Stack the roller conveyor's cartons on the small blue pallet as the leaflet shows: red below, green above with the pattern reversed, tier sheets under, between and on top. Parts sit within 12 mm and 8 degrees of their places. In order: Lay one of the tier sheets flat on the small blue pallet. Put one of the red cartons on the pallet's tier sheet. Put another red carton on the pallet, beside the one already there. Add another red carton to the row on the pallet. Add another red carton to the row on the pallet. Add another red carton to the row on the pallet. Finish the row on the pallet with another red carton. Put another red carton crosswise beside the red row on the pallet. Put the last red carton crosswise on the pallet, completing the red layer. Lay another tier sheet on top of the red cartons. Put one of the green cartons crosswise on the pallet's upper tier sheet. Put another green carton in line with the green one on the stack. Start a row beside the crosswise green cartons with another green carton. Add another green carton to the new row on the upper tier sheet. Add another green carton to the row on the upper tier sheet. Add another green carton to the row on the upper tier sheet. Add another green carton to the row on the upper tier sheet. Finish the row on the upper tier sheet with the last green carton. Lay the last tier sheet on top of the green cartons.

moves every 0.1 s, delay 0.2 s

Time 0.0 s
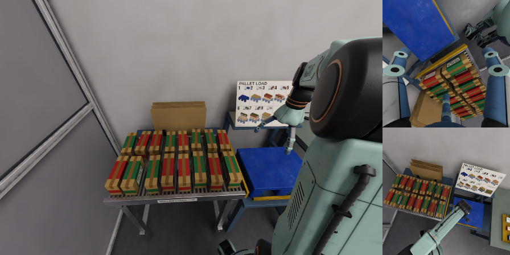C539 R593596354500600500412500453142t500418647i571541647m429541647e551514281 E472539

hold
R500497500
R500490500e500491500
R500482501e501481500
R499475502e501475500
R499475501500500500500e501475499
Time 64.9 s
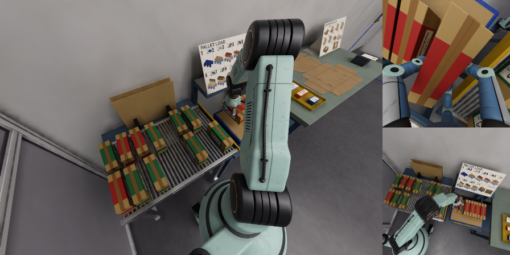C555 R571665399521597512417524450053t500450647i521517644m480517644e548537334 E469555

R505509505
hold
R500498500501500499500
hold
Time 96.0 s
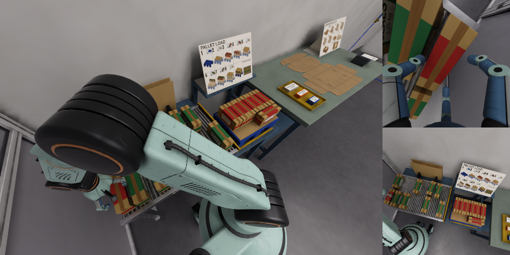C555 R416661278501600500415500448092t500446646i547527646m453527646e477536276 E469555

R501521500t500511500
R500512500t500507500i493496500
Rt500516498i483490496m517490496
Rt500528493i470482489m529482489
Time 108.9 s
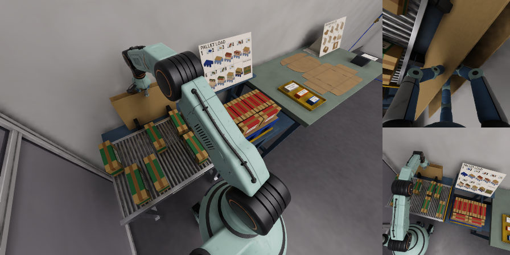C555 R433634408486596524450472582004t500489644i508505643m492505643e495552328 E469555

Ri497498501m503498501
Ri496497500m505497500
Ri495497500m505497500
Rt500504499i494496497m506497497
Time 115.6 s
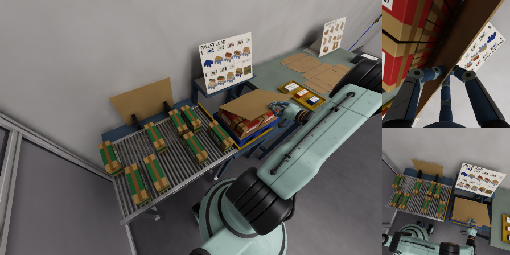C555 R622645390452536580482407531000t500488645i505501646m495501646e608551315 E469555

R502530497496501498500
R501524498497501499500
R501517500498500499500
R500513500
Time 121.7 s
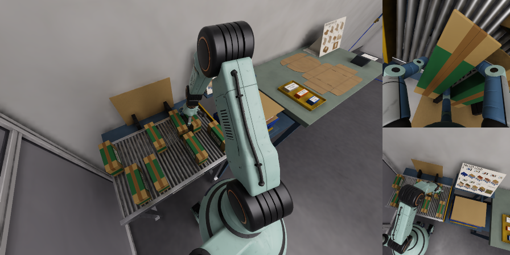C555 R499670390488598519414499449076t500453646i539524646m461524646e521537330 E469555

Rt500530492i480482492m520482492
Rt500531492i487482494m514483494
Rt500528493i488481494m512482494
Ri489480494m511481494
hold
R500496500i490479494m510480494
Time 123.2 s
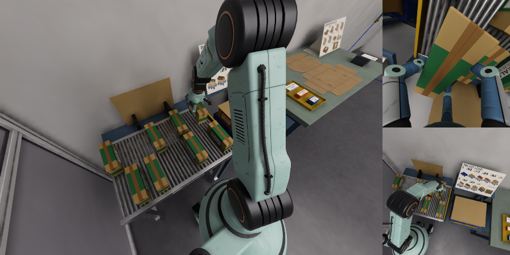C555 R510644393491597521408499462060t500453647i528519645m473519645e530524318 E469555

R563499518500523500500
R563501520501524501500
R560502524502523502500
R558503528502523503500
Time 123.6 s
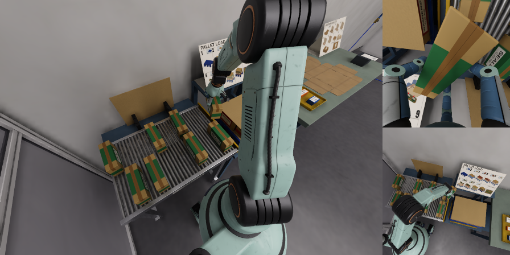C555 R537641400498598522400499495060t500452647i528518645m472518645e539523319 E469555

R557504532503523504500
R556504533504523504500
R557504534504523504500
R556504534504523505500
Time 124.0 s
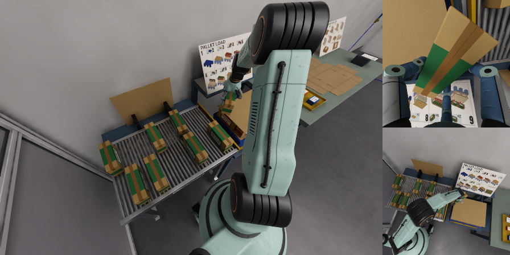C555 R563642411501597525405493529060t500452647i528518645m472518645e550530327 E469555

R556504535504524505500
R555504534504523505500
R554504533504522505500
R551504532505522504500
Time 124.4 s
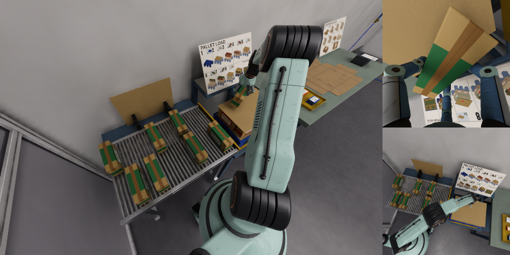C555 R587644426503596529421484560060t500452647i528518645m472518645e562542336 E469555

R542503527504518503500
R528502518503512502500
R514501510502507501500
R506500504i481487492m519487492
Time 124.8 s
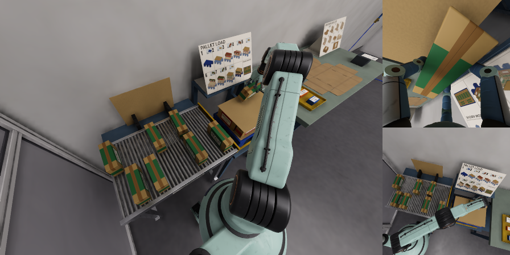C555 R609646440506595532445476580060t500452647i528518645m472518645e574559343 E469555

hold
hold
Ri487485493m514483492
R501502501i490483493m511482493
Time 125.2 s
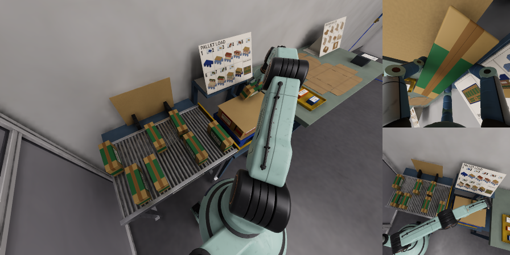C555 R613646442507594533450474583057t500453647i523519644m476521645e576563345 E469555

R505508504
R507512505499499501500m510481493
R505512504
R502507502i491483494m509481494
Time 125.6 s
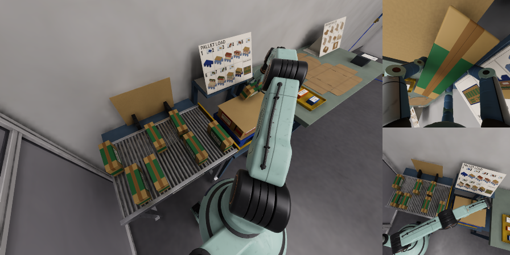C555 R614647443507594533450474583054t500453647i522519644m478520644e577566345 E469555

R500502501
hold
Ri492482494m509480493
hold
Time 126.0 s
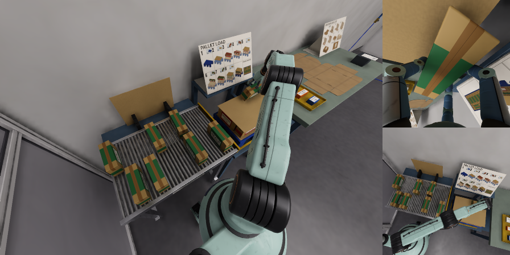C555 R616652444505594532449475582054t500453647i522519644m478520644e578571347 E469555

R500501500t500515498i495493498m506493498
Rt500501500i499500500m501500500
Rt500498500i502501500m498501500
Rt500496500i504501500m496501500
R500500499t500490500i517506501m483506501
R500498499t500487499i525510501m476509501
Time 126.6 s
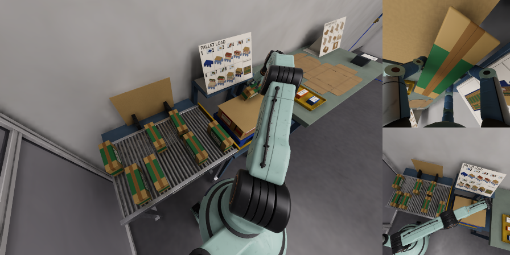C555 R616652444506594532449475582059t500450647i522521644m477522644e578571347 E469555

R501492499t500493499i523507501m478506501
R502486498t500502500i512502501m485503500
R501484498501500501500t500507500i503498501m490500500
R499488501502500501500m496498500
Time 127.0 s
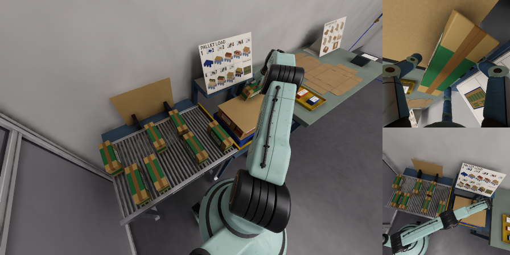C555 R616650444506594532449475582097t500440646i546529646m454530646e578570346 E469555

R498492504502500501500m502498500
R496494506502500502500i499498500m505498500
R493493501501498501500t500497500i502500500m502500500
R489490491500494500500m500501501
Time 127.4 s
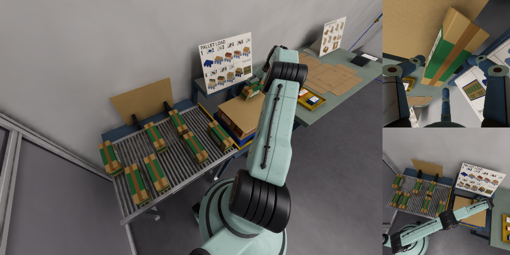C555 R615645445504594535450472582095t500446646i547528647m450528646e578567345 E469555

R481486477498488498500
R471482463496481496500i501501500
R464483455495475496500
R462491452494472496500
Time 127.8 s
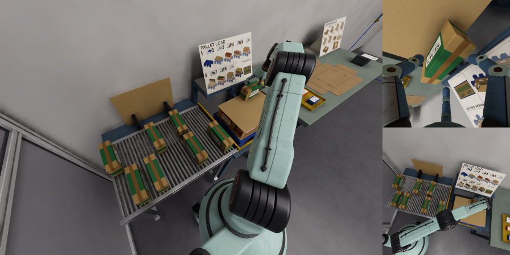C555 R609640438501594534439473575097t500443646i548528647m450529647e575558342 E469555

R463499452493471495500
R464503454493471495500
R463505455493471495500
R463505454492471495500
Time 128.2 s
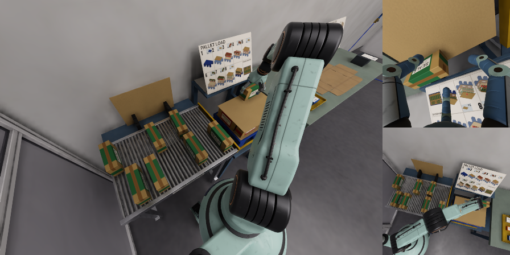C555 R592637418496596526412484545097t500443646i549528647m450529647e567538331 E469555

R463505454492471495500
R464505455493471495500
R463506455493471495500
R461508452493471495500
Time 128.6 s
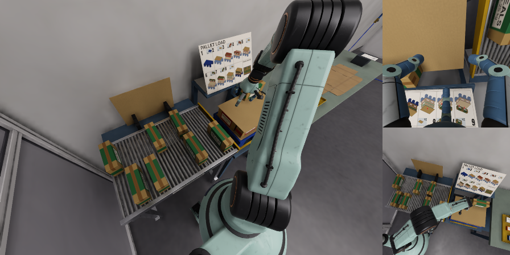C555 R576639398494599515400493505097t500443646i549528647m451529647e558527323 E469555

R461511452493473496500
R460516451494477497500
R461523452496482497500
R462529453497487498500
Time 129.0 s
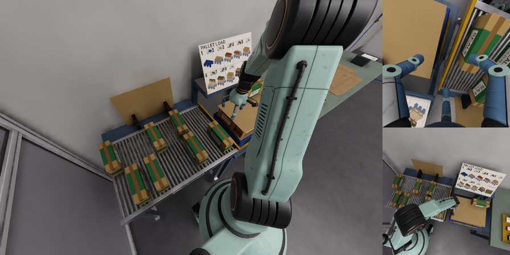C555 R562642379497600505405499469097t500443646i549528647m451529647e549520314 E469555

R469527462497493499500
R479520474498497500500
R489513485
R496506494
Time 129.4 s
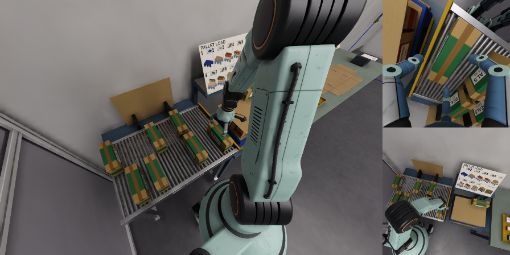C555 R545654359500600500413500450098t500443646i549528647m451529647e542518311 E469555

hold
hold
hold
R500508500500499500500
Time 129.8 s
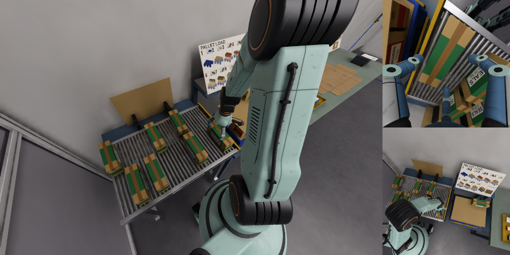C555 R543656356500600500414500450098t500443646i549528647m451529647e541519312 E469555

R500516500
R500521500
R500522500t500507500i495497500m505497500
R500521500t500513500i490494500m510494500
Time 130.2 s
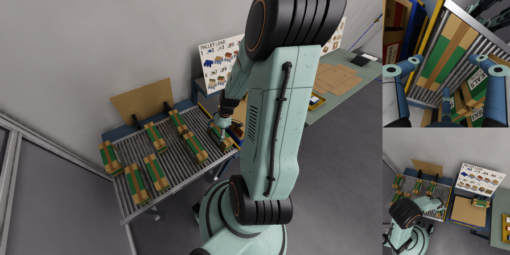C555 R543661356500600500414500449098t500443646i549528647m451529647e541520315 E469555

R500518500i490494500m510494500
R500510500t500505501i491495500m510494500
Rt500503500i495497499m505497499
Rt500513498i486490497m514491497
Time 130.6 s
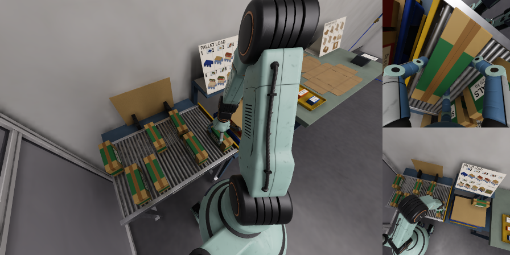C555 R543669356500600499414500449078t500453646i540524647m459524647e540526322 E469555

Rt500522495i477485493m523485493
Rt500522494i479485493
Rt500530492i479482492m520482492
Rt500531492i485481494m513482494
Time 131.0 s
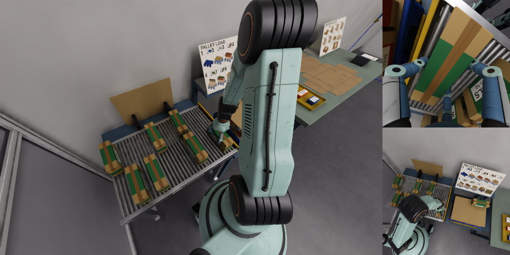C555 R543670356500600500414500449063t500454646i529522645m470522645e540526323 E469555

Rt500528493i487480493m512481494
Rm511480494
Ri489479493
R500499500
R500492500i490479494m509480494
R501481500
R502466502500502500500i491479494m508480495
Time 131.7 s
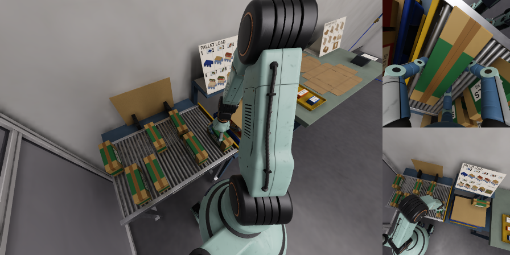C555 R543670356500600500414500449060t500454646i527520645m473520645e540526323 E469555

R503453506500505500500i492479494m507480495
R507449516500511500500
R512453526500519500500i494478494m506480494
R516466534500524500500
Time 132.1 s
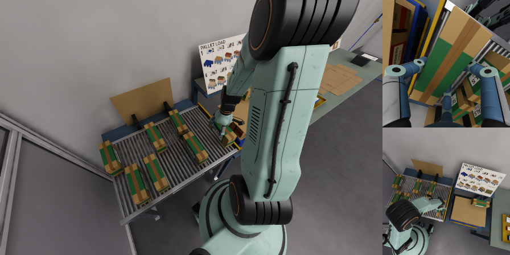C555 R544653358500600500411500454060t500453647i527519645m472519645e541519312 E469555

R518480538500527500500i495478494m505479495
R518492540500528500500
R518498540501528501500
R519501540502528502500
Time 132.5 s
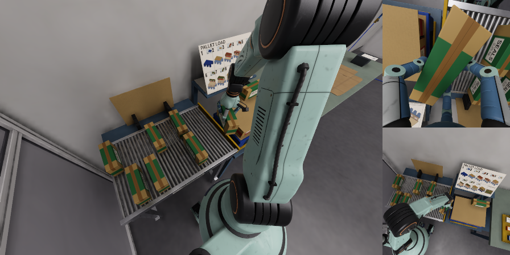C555 R551640373500600500401500489060t500452647i527518645m472519645e544517309 E469555

R520502539502528503500
R521504538503528505500
R520505538505527506500
R520505538506527506500
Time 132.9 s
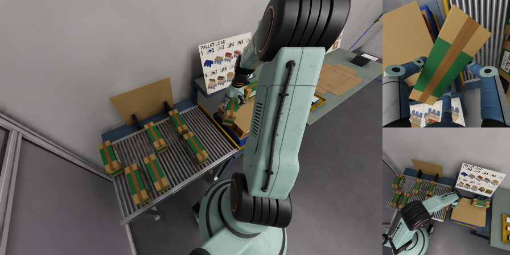C555 R559641390496600502405496532060t500452647i527518645m472518645e548524320 E469555

R520505538506527507500
R519505537506527507500
R519505535506526507500
R516504528505521506500
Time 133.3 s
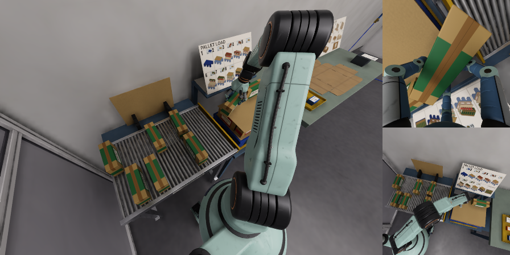C555 R567644405490599511423485562060t500452647i528518645m472518645e555532329 E469555

R511503520504514504500
R505501510502507501500
hold
R499499500501500500500
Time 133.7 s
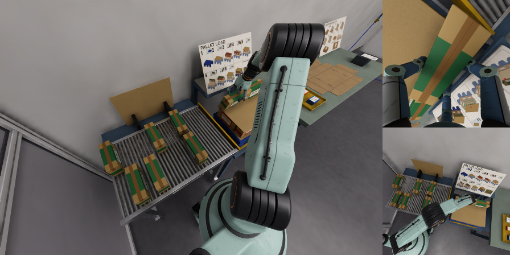C555 R574646418486597521449475582060t500452647i528518645m472518645e560539334 E469555

hold
hold
R503503501499500500500
R505507503
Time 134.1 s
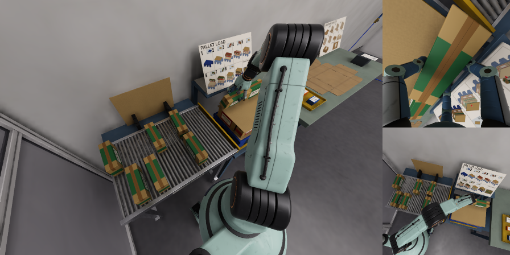C555 R574646418487597522450474582060t500452647i528518645m472518645e560539334 E469555

R506510504499500500500
R506509504499500500500
R504508503
R501506502
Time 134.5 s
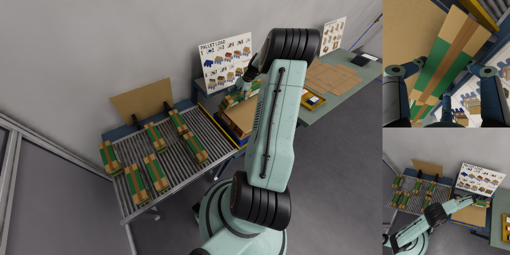C555 R576649420487597521450475583060t500452647i528518645m472518645e561542336 E469555

hold
hold
R500503500500500501500t500524495i493488497m505488497
Rt500508499i498495499m501495499
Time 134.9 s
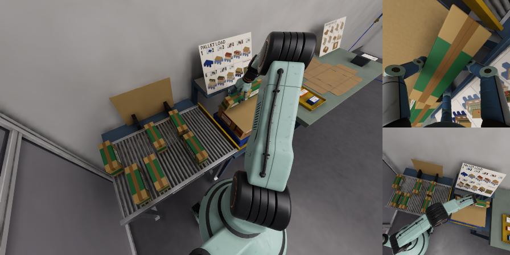C555 R577651421487597520450476583060t500452647i528518645m472518645e562544338 E469555

Rt500499500i501500500m499500500
R499502500t500496500i503501500m497501500
R500501499t500495500i505501500m495501500
R500498499t500489500i519508501m481508501
R500494499499500499500t500492500i522509501m478509501
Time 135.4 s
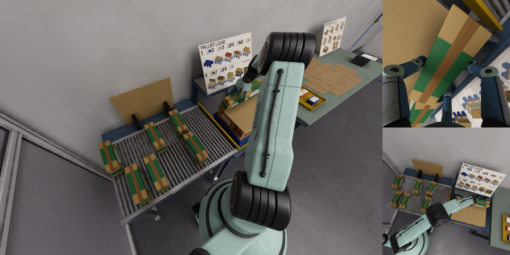C555 R577651421486597520450475583064t500449647i528520645m472520645e563544338 E469555

R500492500497500498500t500498500i515506501m485506501
R499491502495500497500t500505500i505501500m494501500
R498491504493500496500t500506500i499499500m501499500
R496491506492500495500
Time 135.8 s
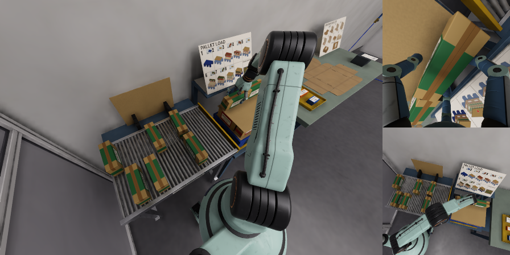C555 R577649420487597518450478583098t500440647i548528647m452528646e562544338 E469555

R494490506492499495500t500499500i501501500m499500500
R491490498495497497500
R488489487498493498500
R478485473500485499500
